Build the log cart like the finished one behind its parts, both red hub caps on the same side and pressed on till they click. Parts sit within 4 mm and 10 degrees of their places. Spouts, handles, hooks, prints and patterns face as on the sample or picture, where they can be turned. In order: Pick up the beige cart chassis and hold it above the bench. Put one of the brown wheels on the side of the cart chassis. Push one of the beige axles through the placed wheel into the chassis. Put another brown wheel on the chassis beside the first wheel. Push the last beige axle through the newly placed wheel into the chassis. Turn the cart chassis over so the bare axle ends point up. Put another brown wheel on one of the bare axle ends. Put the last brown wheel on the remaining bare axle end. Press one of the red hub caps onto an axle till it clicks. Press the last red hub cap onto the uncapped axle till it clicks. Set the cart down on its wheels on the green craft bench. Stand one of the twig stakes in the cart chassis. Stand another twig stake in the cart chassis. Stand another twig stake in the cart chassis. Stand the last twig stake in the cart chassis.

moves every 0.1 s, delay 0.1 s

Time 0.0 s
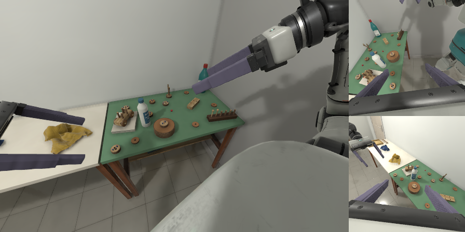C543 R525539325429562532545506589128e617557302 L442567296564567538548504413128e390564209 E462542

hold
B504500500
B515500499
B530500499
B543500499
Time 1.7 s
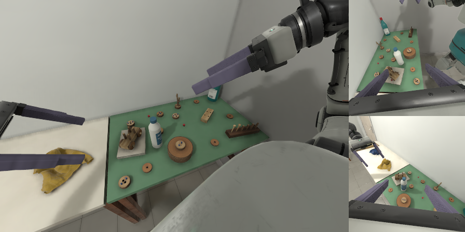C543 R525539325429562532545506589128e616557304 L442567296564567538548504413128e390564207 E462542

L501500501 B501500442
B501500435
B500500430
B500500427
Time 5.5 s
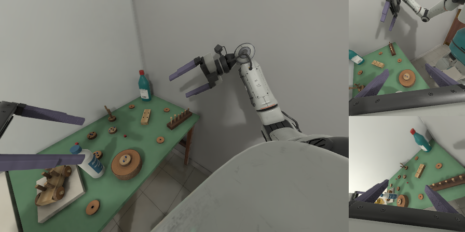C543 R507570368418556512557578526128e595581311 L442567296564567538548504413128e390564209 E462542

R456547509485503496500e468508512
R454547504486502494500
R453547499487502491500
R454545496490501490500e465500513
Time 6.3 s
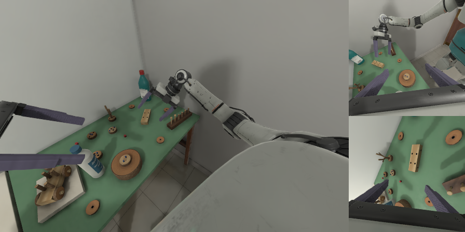C543 R469611368437577493577563497128e564583323 L442567296564567538548504413128e390564209 E462542

R474532497503501485500e467487509
R479528500505501485500e469485507
R484523504507501485500e470484506
R489518509509501485500e472483505
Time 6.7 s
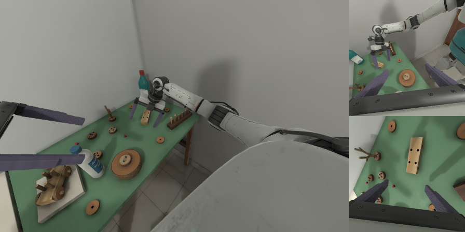C543 R457625368457590498590543499128e549577327 L442568296564567538548504413128e390564209 E462542

R493514513510502486500e474482504
R496508517511502487500e476482502
R499502520512502488500e479482501
R501498522513502489500e480482501
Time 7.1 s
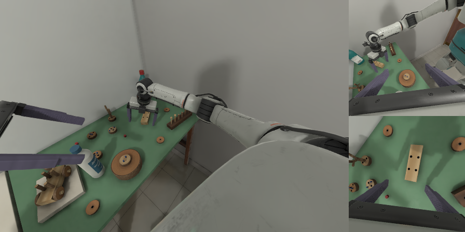C543 R455629374477596513597523502128e537569328 L442567296564567538548504413128e390564209 E462542

R502494523513503491500e483483501
R503492523512503492500e485485500
R503489522511502493500e486487499
R503488520510502494500e488488499
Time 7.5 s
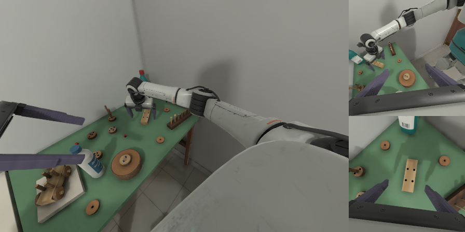C543 R456627384491594532600509501128e529561328 L442567296564567538548504413128e390564209 E462542

R503488518509502495500e490489499
R502489516508501496500e492491499
R502490512507501497500e494492500
R502492508505501498500
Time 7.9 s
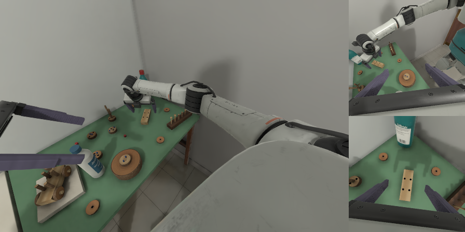C543 R457621392499590544600502499128e525556328 L442567296564567538548504413128e390564209 E462542

R501496504
R500499502
hold
hold
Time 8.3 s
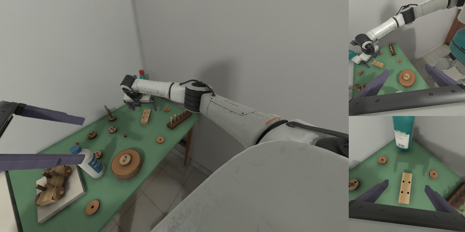C543 R457620394500588547600500498128e524555328 L442567296564567538548504413128e390564209 E462542

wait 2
R500501500500500500460
R500502500500500499460
R500504500500500499460
R499505500
R500506501501500500460
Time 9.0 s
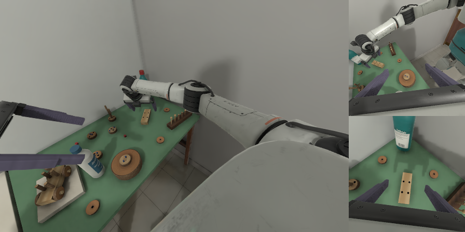C543 R457621394501588547600500498117e523555327 L442567296564567538548504413128e390564209 E462542

R500507501501500500471
R500508500
R500509500
R500513500
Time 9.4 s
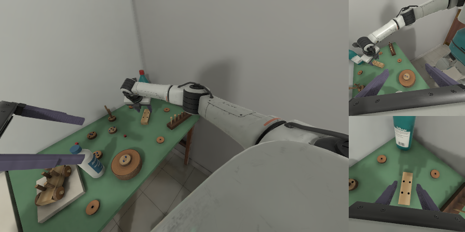C543 R457624394501588547600499498067e522557327 L442567296564567538548504413128e390564209 E462542

R500517500
R500520500
R499520500
R500514501
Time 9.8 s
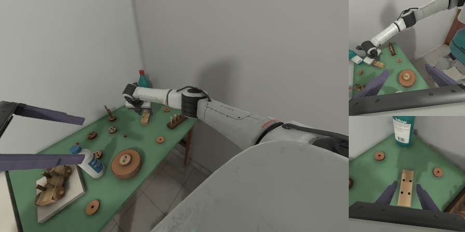C543 R457631394501588547600500498067e521560325 L442567296564567538548504413128e390564209 E462542

R500508500
R500504500
hold
hold
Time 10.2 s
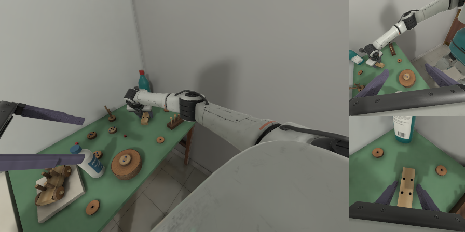C543 R457635394501588547600499498067e519562324 L442567296564567538548504413128e390564209 E462542

hold
R500500500500500500460
R500500500500500500460
R500500500500500500460
hold
R500500500500500500460
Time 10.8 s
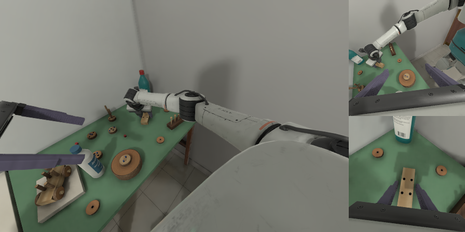C543 R457635394501588547600499498050e519562324 L442567296564567538548504413128e390564209 E462542

R500500500500500500490
R500498500500500500490
R500495500500500500490
R500489500
R499483499500499501500
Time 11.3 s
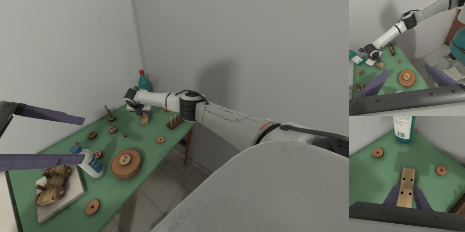C543 R457635394501588547600499498043e520561324 L442567296564567538548504413128e390564209 E462542

R499480499499499504500
R499480498498498507500
R499482496497497510500
R498485494496496513500
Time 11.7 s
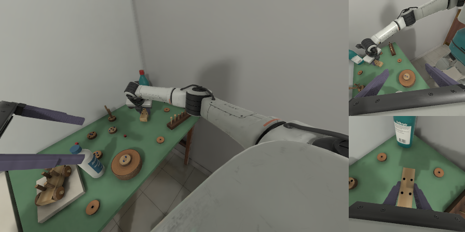C543 R457627393495589546600505500043e526559328 L442567296564567538548504413128e390564209 E462542

R498487491495495516500
R499488489495495517500
R499488488495495517500
R499488487495495516500
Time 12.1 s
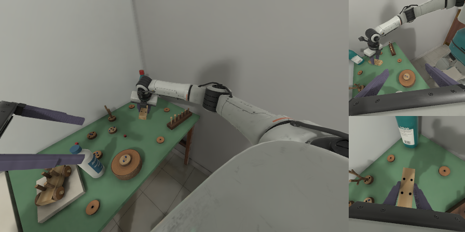C543 R456621390472588539596528506043e544560333 L442567296564567538548504413128e390564209 E462542

R500489486495495516500
R501490484495495517500
R502490483495494517500
R502490482495494517500
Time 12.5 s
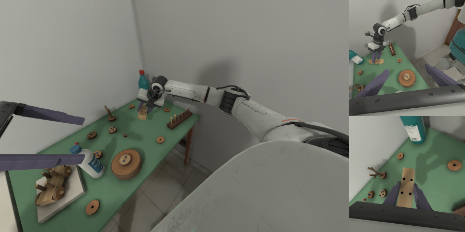C543 R456616383448580530585552510043e560563332 L442567296564567538548504413128e390564209 E462542

R503490481495495517500
R504490480495495516500
R504490479495495516500
R504491478495495517500
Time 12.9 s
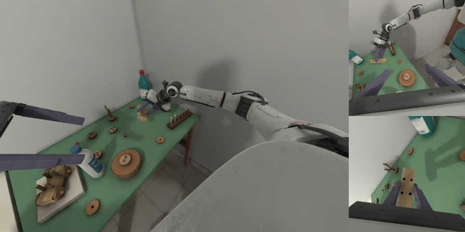C543 R457611375427565519568573512043e574567329 L442567296564567538548504413128e390564209 E462542

R505492476495494517500
R507492475495494516500
R507492474495495516500
R508492471495495517500
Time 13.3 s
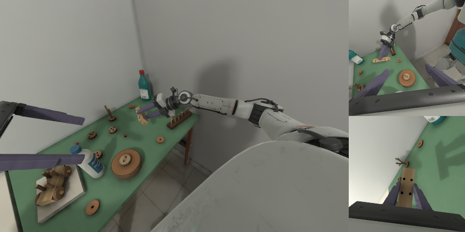C543 R460608364411546509546588510043e586571323 L442567296564567538548504413128e390564209 E462542

R510492468495495517500
R512493465495495517500
R513495460495495516500
R515498456496495515500
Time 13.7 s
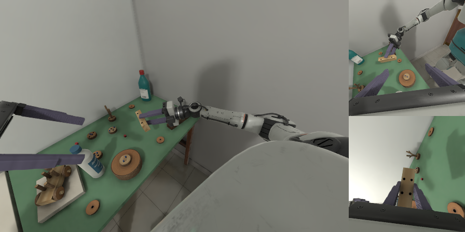C543 R464604351402522499522597505043e594581312 L442567296564567538548504413128e390564209 E462542

R516501457497496513500
R516505460498497509500
R512507468498498506500
R508506479
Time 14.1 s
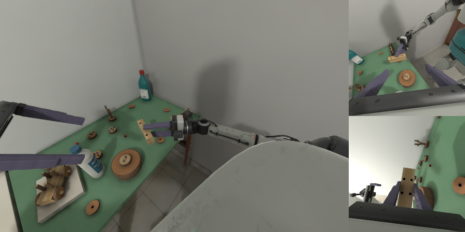C543 R471605332400504494504600501043e601591296 L442567296564567538548504413128e390564209 E462542

R504505489500499501500
R501502495
hold
hold
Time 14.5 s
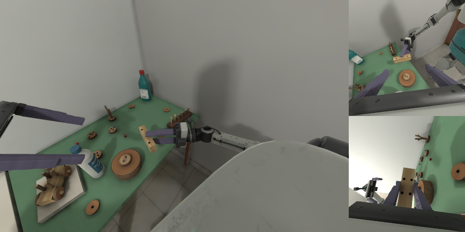C543 R474607326400501493501600501043e603593291 L442567296564567538548504413128e390564209 E462542

hold
B500500495
B500500482
R501500500 B500500464
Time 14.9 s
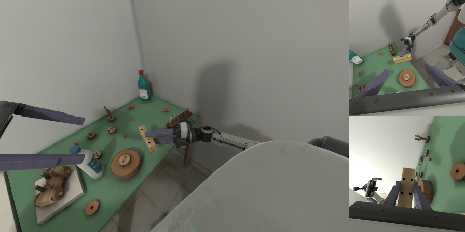C543 R474607326400501492501600501043e602593292 L442567296564567538548504413128e390564208 E462542

L501500501 B500500449
R501500500500500501500 B500500442
L501500500 B500500443
B500500451
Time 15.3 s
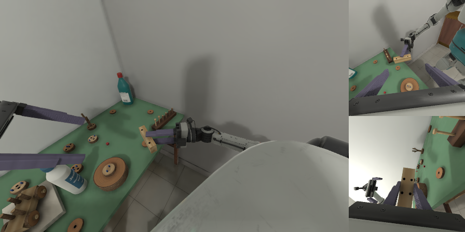C543 R474607326400500492500600501043e601593292 L442567296564567538548504412128e390564206 E462542

B500500465
B500500483
R499499500
R498499500 L498500499
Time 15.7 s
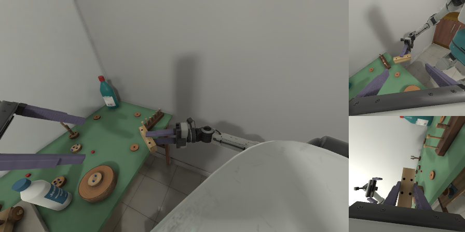C543 R474607326400500492500600501043e603593290 L442567296564567538548504412128e390564209 E462542

hold
L500500500
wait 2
E501500
E514501
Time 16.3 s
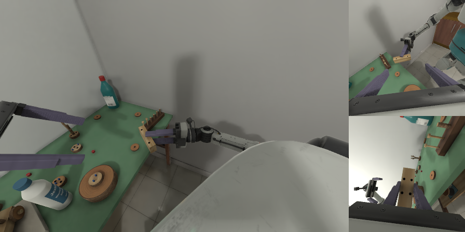C543 R474607326400500492500600501043e603593291 L442567296564567538548504413128e390564209 E462542

E542501
E574503
E597503
E601504
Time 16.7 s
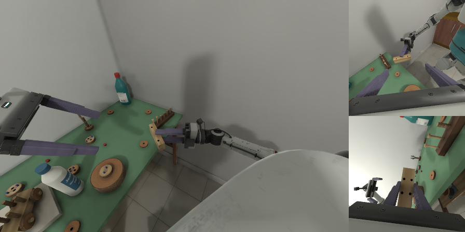C543 R489607330400500507500600500043e611593276 L453567305569567528535504406128e389564226 E471542

E584503
E552502
hold
hold
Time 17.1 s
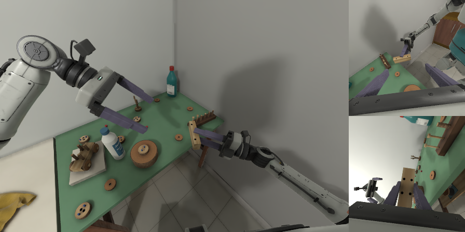C544 R528606328410500544500600500043e622593233 L486567318574567501498504400128e397564269 E493543

hold
hold
hold
hold
L505502504500499501500
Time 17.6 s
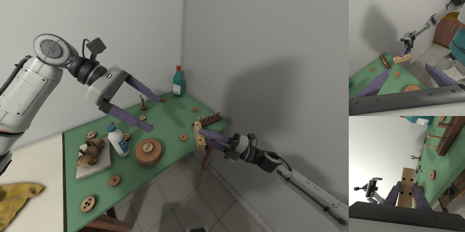C544 R531606327411500546500600500043e622593229 L489567319574567499495504400128e398564272 E494543

L511506509500498502500
L519512517499496503500
L525519523499494504473
L529528526499493505500
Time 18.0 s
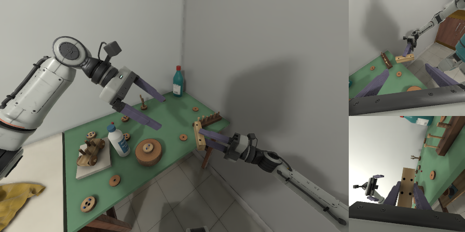C544 R531606327411500546501600500043e622593229 L495571324572570501499502400128e402563276 E494543

L529535526499493505460
L527540524499493505460
L525544523499492506463
L522546520499492506500
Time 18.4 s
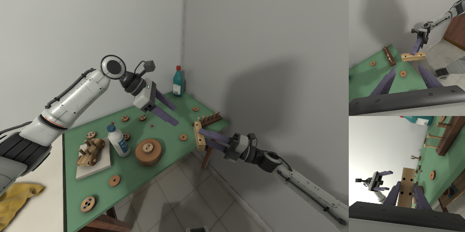C544 R531606327411500546501600500043e622593229 L507587335565575506509500400069e414565281 E494543

L519548518499492505500
L516551516499492505500
L514551514499493505500
L511546511500494505500e516510500
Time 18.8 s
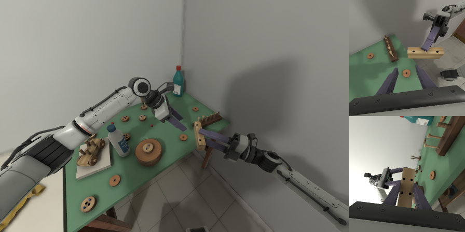C544 R531606327411500546501600500043e622593229 L516608343558581511520499402061e424571283 E494543

L507539508500495504500e512508499
L504527504500496502500
L502515502
L501506501500499501500
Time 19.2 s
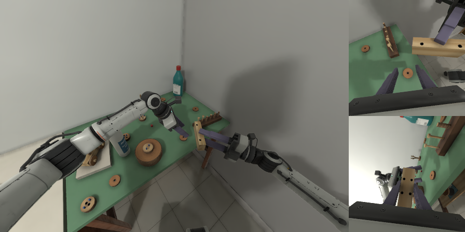C544 R531606327411500546501600500043e622592229 L519623346553584514526500404061e430575283 E494543

L500502500
hold
hold
L500503500
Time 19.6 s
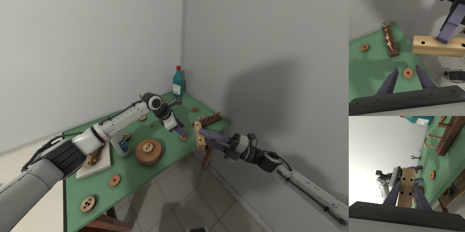C544 R531606327411500546500600500043e622593229 L519624346552584514527500404061e431575283 E494543

L500508500
L500514499
L500518500
L500519500
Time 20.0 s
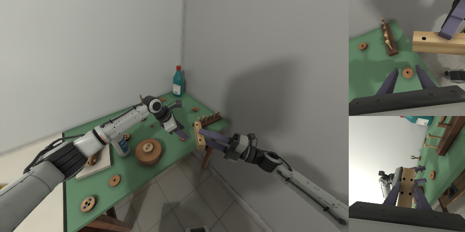C544 R531606327411500546500600500043e622593229 L519629346552584514527500404061e431576282 E494543

L500517500
L500512500
L500506500
L500503500
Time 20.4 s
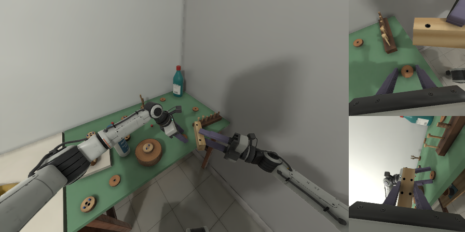C544 R531606327411500546500600500043e622593229 L519635346552584514527500404061e433579281 E494543

L500501500
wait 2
L500499500500500500460
L500499500500500500460
L500500500500500500460
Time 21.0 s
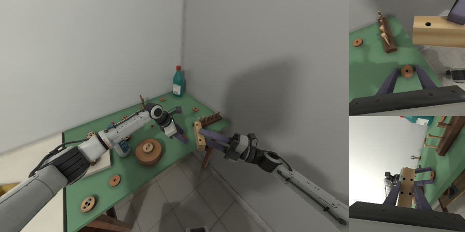C544 R531606327411500546500600500043e622593229 L519636346552584514527500404061e433580281 E494543

hold
L500500500500500500460
L500500500500500500490
L500498500500500500490
L500495500500500500490
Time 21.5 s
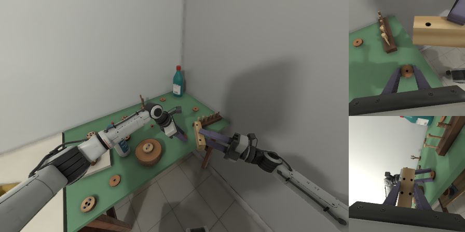C544 R531606327411500546500600500043e622593229 L519636346552584514527500404043e433580281 E494543

L500486500500502500500
L501476499500504500500
L502466497500508500500e498482509
L502457497500512500500
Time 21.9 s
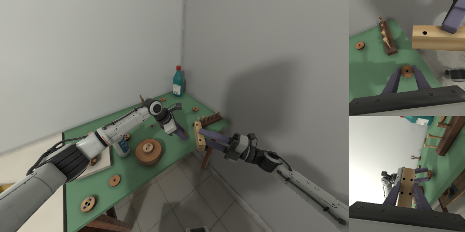C544 R531606327411500546500600500043e622593229 L519629346553584513524500403043e432577282 E494543

L503454497500515500500
L504457495500515500500
L505463495500513500500
L505467496500511500500
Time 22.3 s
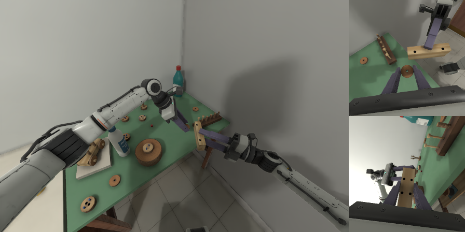C544 R531606327411500546500600500043e622593229 L520610344554584502504500400043e435567287 E494543

L506470495500511500500
L507471494500511500500
L510474493500511500500
L515476490500512500500
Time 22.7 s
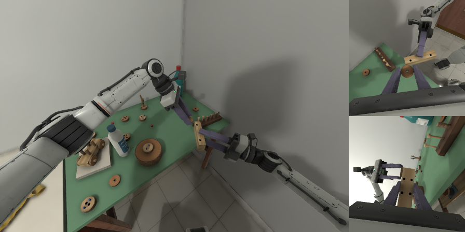C544 R531606327411500546500600500043e622593229 L523596342554584493486500401043e440558290 E494543

L518483488500513500500
L518494489500513500500
L513503492500509500500
L507507496501505500500
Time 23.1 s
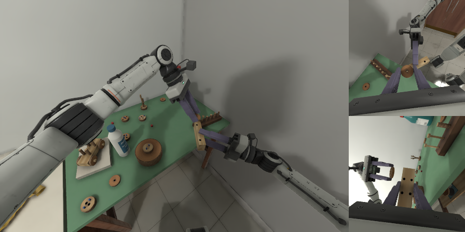C544 R531606327411500546500600500043e622593229 L530589337552584482467500406043e451551292 E494543

L503506498
L501503499500501500500
L500501500
hold
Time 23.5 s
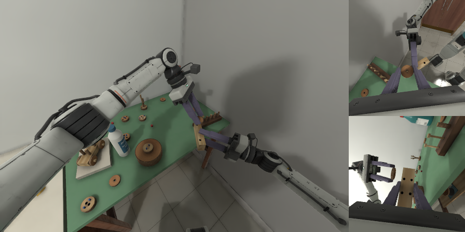C544 R531606327411500546500600500043e622593229 L532592336551584480462501407043e453552291 E494543

hold
L500503500
L500506500
L500510500
L500512501
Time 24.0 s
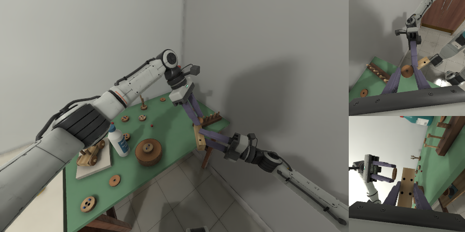C544 R531606327411500546500600500043e622593229 L532593336551584480462501407043e453552291 E494543

L500512501
L500511500
L500508500
L500504500
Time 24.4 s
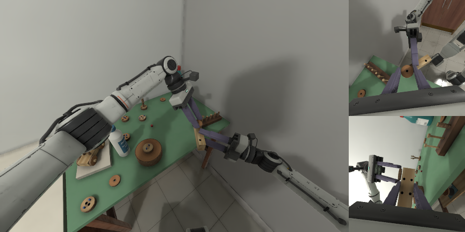C544 R531606327411500546500600500043e622593229 L532598336551584480462501407043e453555291 E494543

hold
hold
L500500500500500500515
L500499500
L500496500
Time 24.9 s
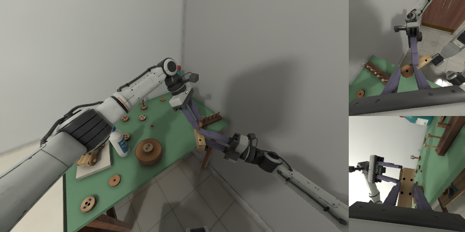C544 R531607327411501546501600500043e622592229 L532599336551584480462500407043e453555291 E494543

L500491501
L501485503500498499500e498490502
L502482505500495499500
L504484511500491499500
